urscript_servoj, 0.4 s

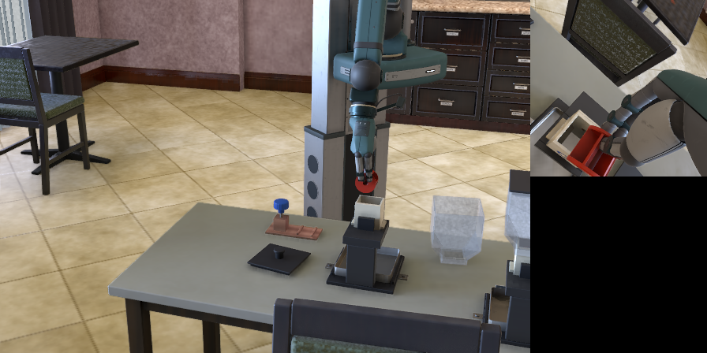R joints 44 41 110 4 4, 448 -346 983, -13 18 -98, 67 -71 -22, 1, tips 15 36 124, 24 52 125, 6 52 125. Torso joints 791. Base. Camera 1693 -1330 1585, -81 46 -36, 50 87 -1
servoj([0.7626, 0.7194, 1.9274, 0.0692, 0.0675])
rq_move(253)
set_thumb([0.015, 0.036, 0.124])
set_index([0.024, 0.052, 0.125])
set_middle([0.006, 0.052, 0.125])
set_torso([0.791])
set_base([0.000, 0.000, 0.0000])

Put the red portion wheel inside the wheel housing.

servoj([0.7445, 0.7460, 1.9141, 0.0223, 0.0997])
rq_move(255)
set_thumb([0.016, 0.046, 0.121])
set_index([0.023, 0.047, 0.123])
set_middle([0.006, 0.046, 0.122])
set_base([0.000, 0.000, -0.0001])
